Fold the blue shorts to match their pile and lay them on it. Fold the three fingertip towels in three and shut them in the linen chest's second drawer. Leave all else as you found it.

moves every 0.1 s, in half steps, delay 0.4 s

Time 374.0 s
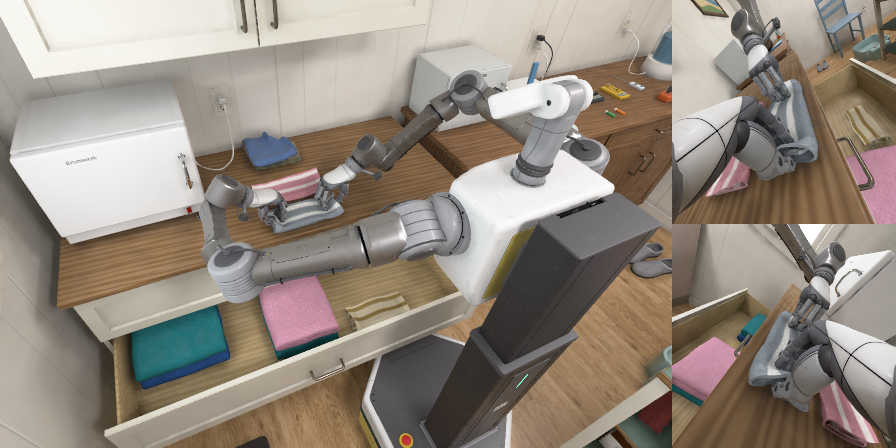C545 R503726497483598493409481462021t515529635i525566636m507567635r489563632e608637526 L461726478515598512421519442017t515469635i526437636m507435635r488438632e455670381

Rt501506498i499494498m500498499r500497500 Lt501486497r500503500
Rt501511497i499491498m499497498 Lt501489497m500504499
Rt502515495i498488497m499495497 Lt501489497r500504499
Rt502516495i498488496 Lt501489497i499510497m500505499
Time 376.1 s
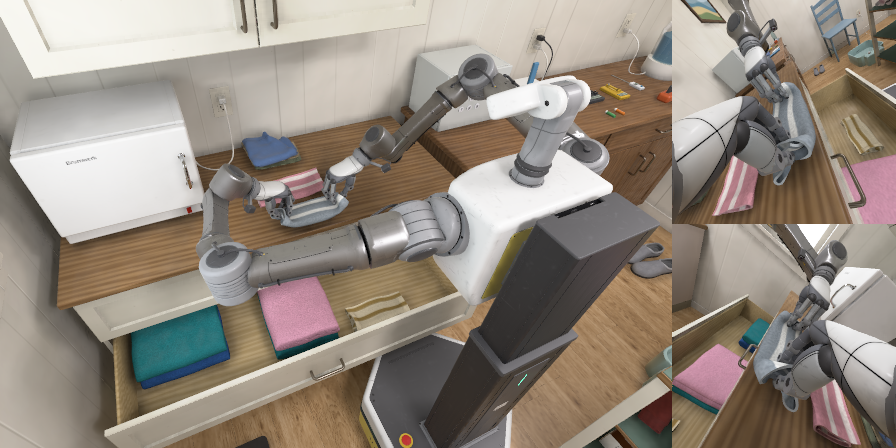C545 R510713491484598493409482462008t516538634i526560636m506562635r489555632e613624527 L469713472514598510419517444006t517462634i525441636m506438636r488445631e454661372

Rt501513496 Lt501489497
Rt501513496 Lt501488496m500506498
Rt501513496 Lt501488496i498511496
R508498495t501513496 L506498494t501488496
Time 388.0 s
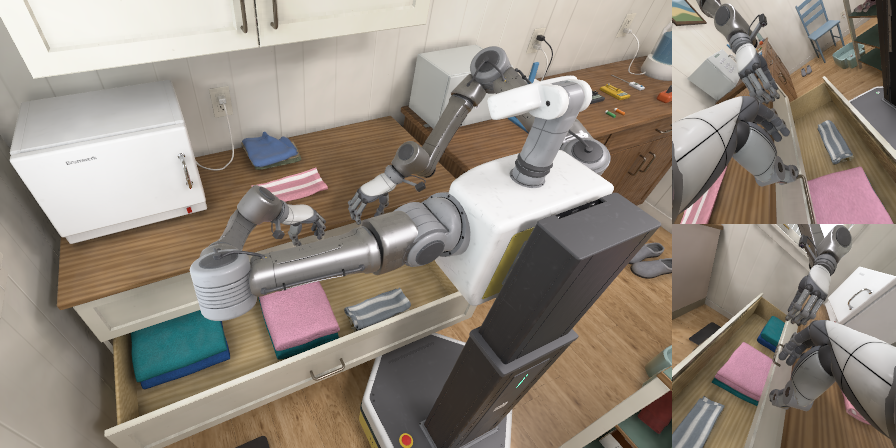C545 R531714475489599495407488464050t513518634i525583635m507583635r489584631e620618529 L487714450511599507416513446049t513482634i525417635m507417635r489416631e457645356

R456492562501498503500 L482490531
R460498560 L486494526
R460502560 L488498526
R462504559 L489498524
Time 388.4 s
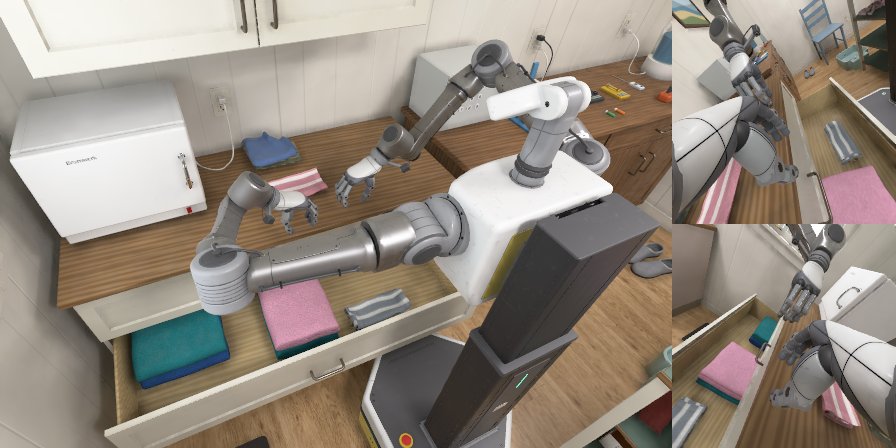C545 R522710487489599495408487463050t513518634i525583635m507583635r489584631e618615527 L482710457512599507417514447049t513482634i525417635m507417635r489416631e456648360

R463506557 L491498525
R465508556 L492498523
R467510552 L492498523
R468510551 L493496522
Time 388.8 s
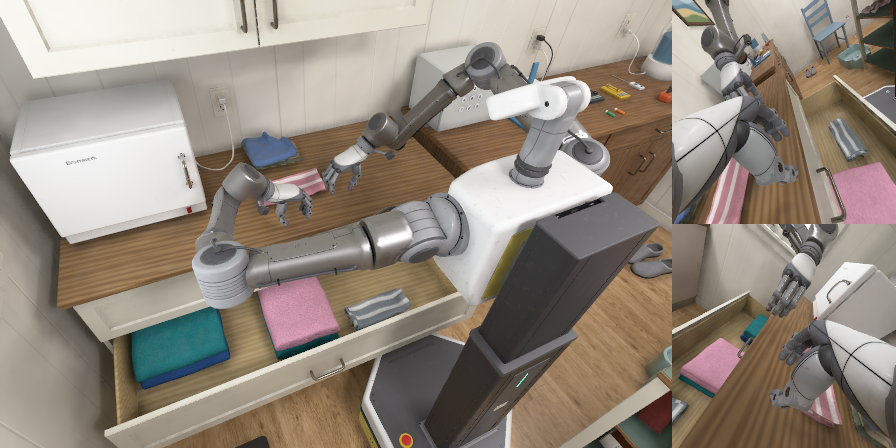C545 R512709501488599494409487462050t513518634i525583635m507583635r489584631e614617526 L478709464512599507417514447049t513482634i525417635m507417635r489416631e454652366

R472510548 L495496523
R472514544 L495498523
R474520540 L495498523
R475524539 L495498523
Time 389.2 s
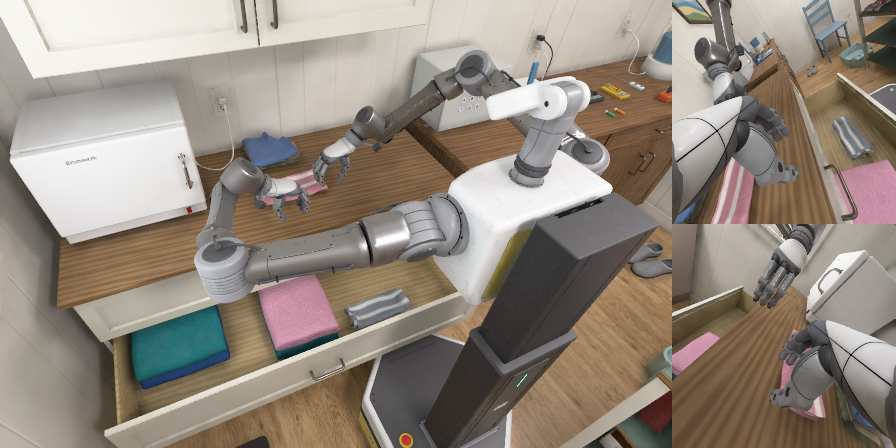C545 R502712515488599494409486462050t513518634i525583635m507583635r489584631e605623523 L475709470512599507417514447049t513482634i525417635m507417635r489416631e453656373

R477526535 L497496524
R482526529e472566484 L498498522
R492516516e484552492 L500498512
Re493524496
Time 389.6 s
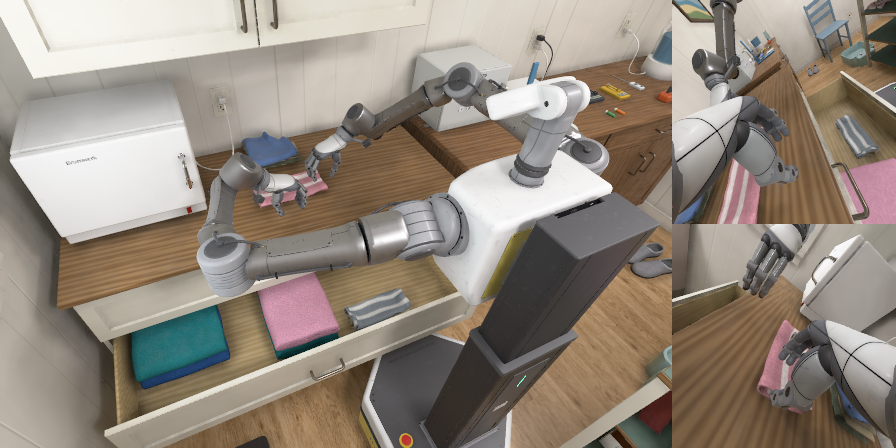C545 R496715524488599494409486462050t513518634i525583635m507583635r489584631e600629521 L474709475512599507417514447049t513482634i525417635m507417635r489416631e453658377

hold
L504496498
hold
L502498501
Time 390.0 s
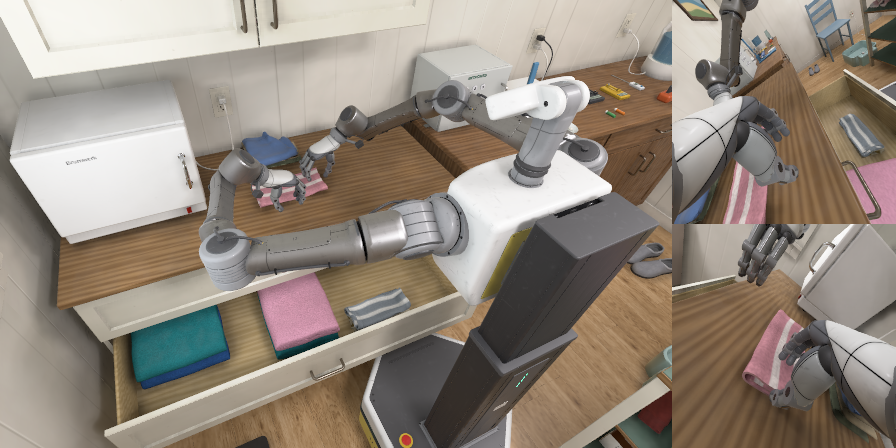C545 R492721531488599494409487462050t513518634i525583635m507583635r489584631e596640518 L472709479512599507417514447049t513482634i525417635m507417635r489416631e452660381

R503498499
hold
hold
R506506499
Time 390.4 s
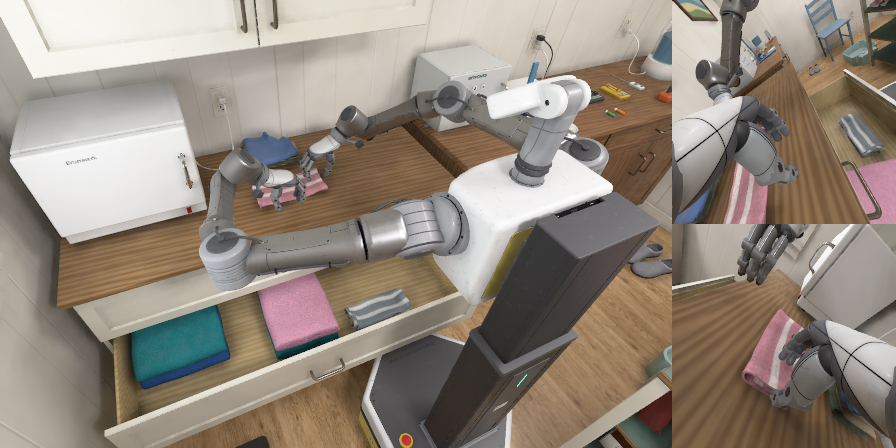C545 R492721531487599495409486462050t513518634i525583635m507583635r489584631e596640518 L472709479512599507417514447049t513482634i525417635m507417635r489416631e453660381

R507514500
R509518501
R507516500
R507516500
R507514500 L503498499
